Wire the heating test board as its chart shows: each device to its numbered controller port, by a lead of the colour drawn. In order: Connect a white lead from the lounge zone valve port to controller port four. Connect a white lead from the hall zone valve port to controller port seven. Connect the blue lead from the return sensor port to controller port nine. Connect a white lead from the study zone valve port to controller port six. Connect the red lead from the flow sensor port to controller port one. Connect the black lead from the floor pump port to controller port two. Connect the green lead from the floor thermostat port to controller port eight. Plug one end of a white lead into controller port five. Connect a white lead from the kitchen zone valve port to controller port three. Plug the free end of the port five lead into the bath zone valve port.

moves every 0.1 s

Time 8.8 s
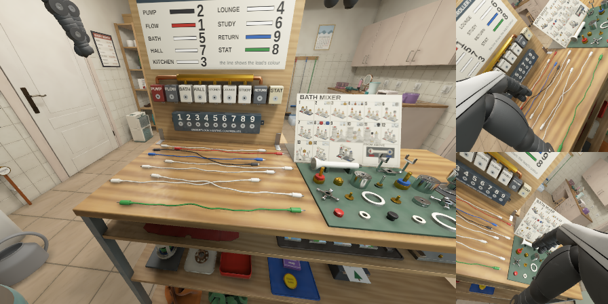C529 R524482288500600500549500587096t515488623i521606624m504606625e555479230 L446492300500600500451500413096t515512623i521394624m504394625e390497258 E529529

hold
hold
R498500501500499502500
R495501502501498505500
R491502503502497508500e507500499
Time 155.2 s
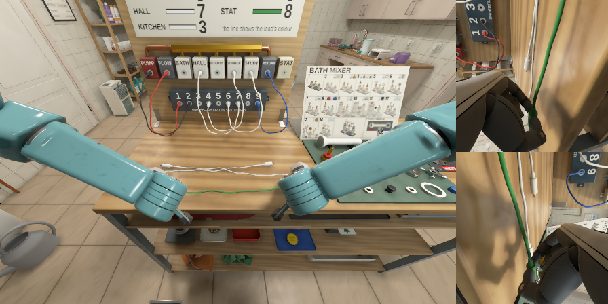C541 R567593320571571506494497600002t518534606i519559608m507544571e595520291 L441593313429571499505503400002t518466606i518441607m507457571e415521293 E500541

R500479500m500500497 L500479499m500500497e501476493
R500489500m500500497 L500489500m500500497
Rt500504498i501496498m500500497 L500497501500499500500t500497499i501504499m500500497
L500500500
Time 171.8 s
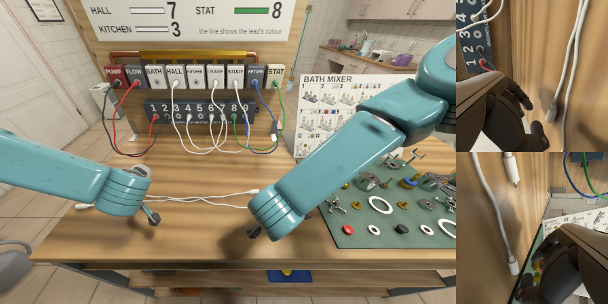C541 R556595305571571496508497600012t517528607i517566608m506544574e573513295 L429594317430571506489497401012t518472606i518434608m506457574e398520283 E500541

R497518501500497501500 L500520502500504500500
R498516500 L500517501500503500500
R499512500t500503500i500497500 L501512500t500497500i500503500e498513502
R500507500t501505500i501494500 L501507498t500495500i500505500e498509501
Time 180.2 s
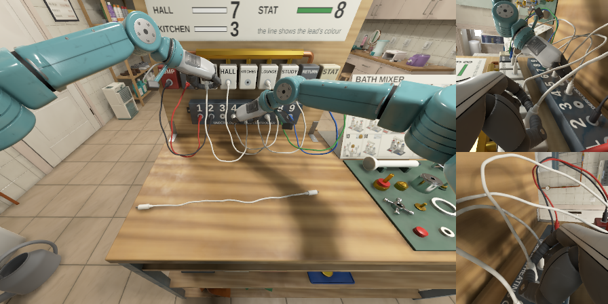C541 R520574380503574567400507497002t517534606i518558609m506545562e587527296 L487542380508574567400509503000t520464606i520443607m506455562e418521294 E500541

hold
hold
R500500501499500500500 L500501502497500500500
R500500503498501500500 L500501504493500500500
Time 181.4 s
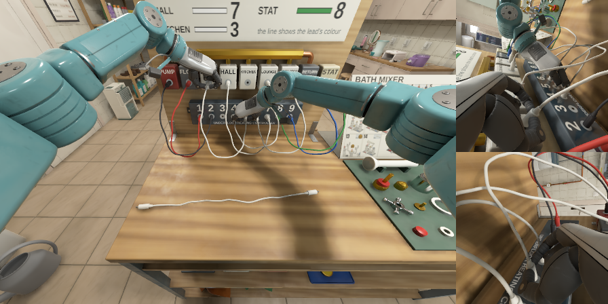C541 R520574384506578562400507500003t518534606i518558608m506545562e581529298 L487544384509586551400509503000t518465606i520444606m506455562e439521299 E500541

Rt502518490i504483489 Lt502490495i500509495
Rt501520488i504482487 Lt502487494i501511494
Rt502522487i505480486 Lt502485492i502513493
L499501502t502483490i503514491
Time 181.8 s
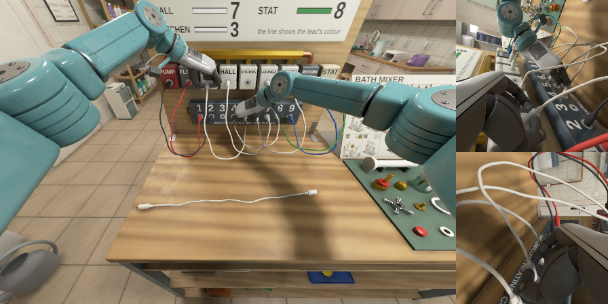C541 R520574384506578562400507500003t518534607i518558608m506545562e581529298 L487543385509586551400509503000t519464605i519445607m506455562e441521299 E500541

Lt502482489i503516490
Lt503481489i504517489
hold
Lt502484491i503515490
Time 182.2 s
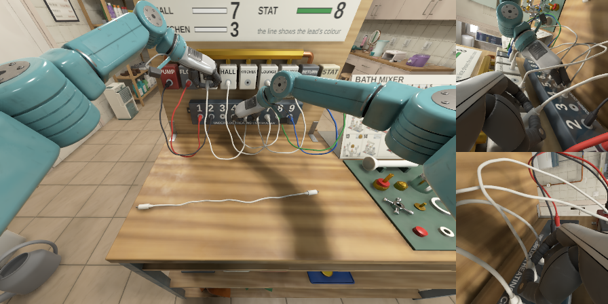C541 R520574384506578562400507500002t518534607i518558608m506545562e581529298 L487543385509586551400509503000t519463605i519444607m506455562e441521299 E500541

Lt502482489i504517488
hold
L500501500
L500500498
L499500496t502483490i504516489
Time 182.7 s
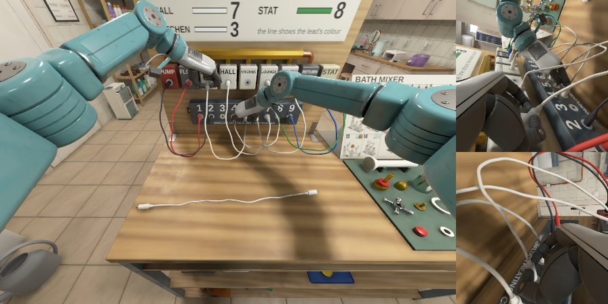C541 R520574384506578562400507500002t518534607i518558608m506545562e581529298 L487543384509586551400509502000t519464605i519444607m506455562e439521299 E500541

R502500503 L500500494t502486493i503513492
L500500494t501490496i502510495m500500499
L500500495t501492497i502508496
hold
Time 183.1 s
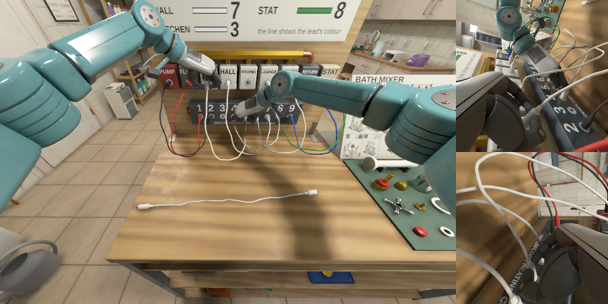C541 R520574384506578562400507500002t519534607i518558608m506545562e581529298 L487543382509586551400509502001t519465606i519443608m506455561e433521298 E500541

Lt500491495m500500501
hold
hold
hold
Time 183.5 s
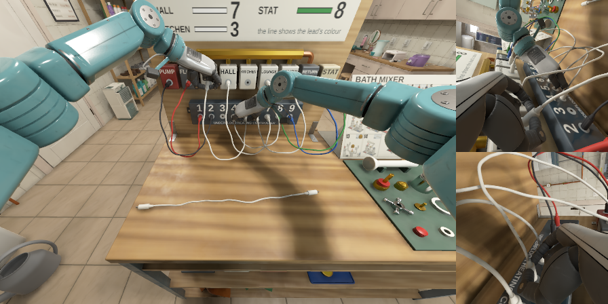C541 R520574384506578562400507500002t518534607i518558608m506545562e581529298 L487543382509586551400509502002t518466606i520443608m506455562e432521298 E500541

hold
Rt501522486 L501501501
L501501502
L501501502
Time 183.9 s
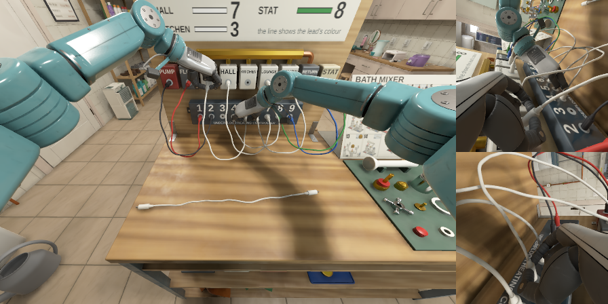C541 R520574384506578562400507500002t518534607i518558608m506545562e581529298 L487543382509586551400509502002t518466606i520443608m506455562e433521298 E500541

hold
hold
hold
L500501501497498500500
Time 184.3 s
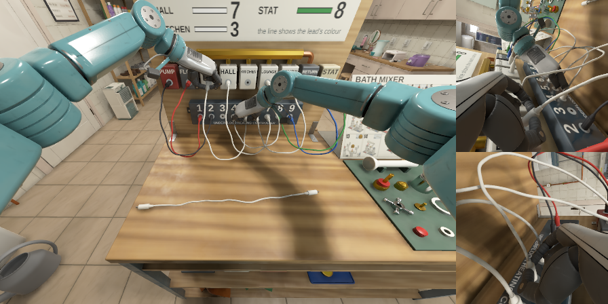C541 R520574384506578562400507500002t518534607i518558608m506545562e581529298 L487543382509586551400509502002t518466606i520443608m506455562e433521298 E500541

L500501502494495500500
L500500504490491499500
L500500504489490498500
L500500503492493499500
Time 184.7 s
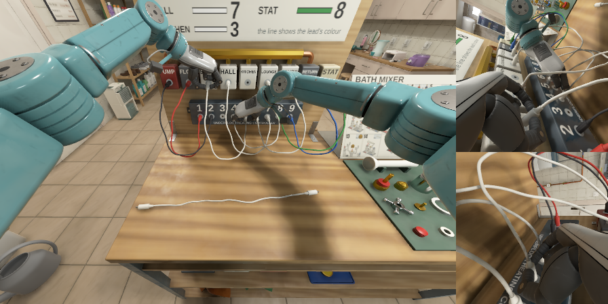C541 R520574384506578562400507500002t518534607i518558608m506545562e581529298 L487544383505592540401510489002t518466606i520443608m506455562e443520298 E500541

L500500502496496500500t502490495e533497497
hold
L500501501e500500500
L499501501500500500500t502490495
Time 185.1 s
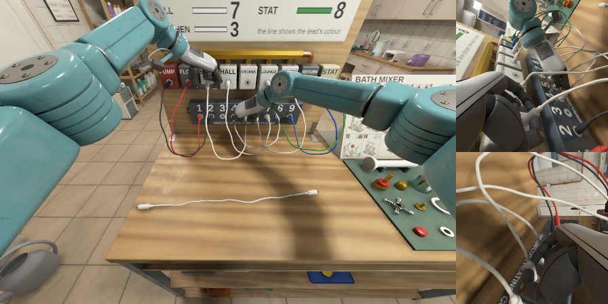C541 R520574384506578562400507500002t518534607i518558608m506545562e581529298 L487544383504592538401510487002t518466606i520443608m506455562e451519298 E500541

hold
hold
hold
hold
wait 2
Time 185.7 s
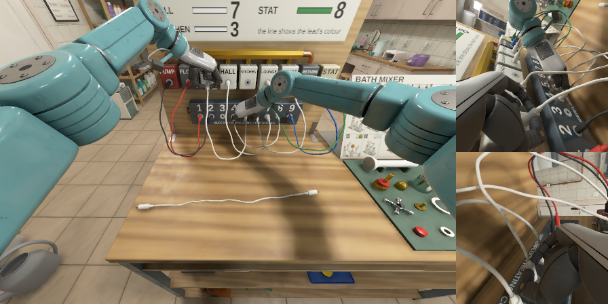C541 R520574384506578562400507500002t518534607i518558608m506545562e581529298 L487544383504592538401510487002t518466606i520443608m506455562e450519298 E500541

L501503500503502501500
L501506499506504503500
L499510497509506504500t502489494i500510494
L501513497513508505500t502490495i500509495e460503496
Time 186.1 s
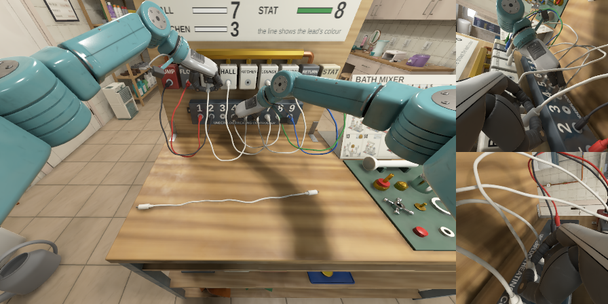C541 R520574384506578562400507500002t518534607i518558608m506545562e581529298 L487546382503589545401507493002t519466606i519443608m506455562e437521298 E500541

Rt500522486 L500518499516507505500
L499522501517504505500
L500520505515502503500
L501514508512501502500
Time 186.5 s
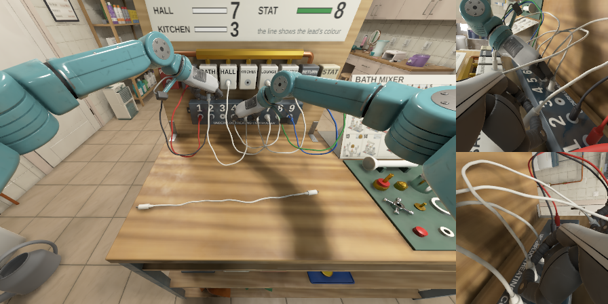C541 R520574384506578562400507500002t518534607i518558608m506545562e581529298 L487554384501576565400501500002t519466606i518443608m506455562e424523297 E500541

L501507510508500501500
L500503509
L500499506501500500500
L500496503
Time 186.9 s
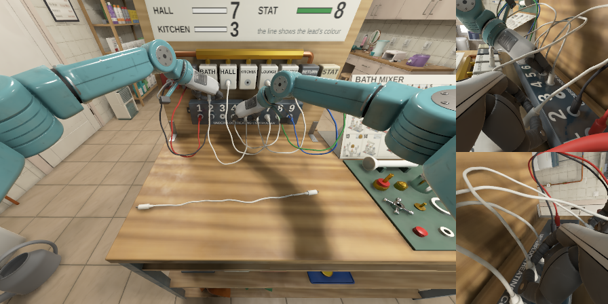C541 R520575384506578562400507500002t518534607i518558608m506545562e581529298 L487554387500572569400500500002t519466606i518443608m506455562e424525297 E500541

L500493501
L500492500
L501493500
L500493501
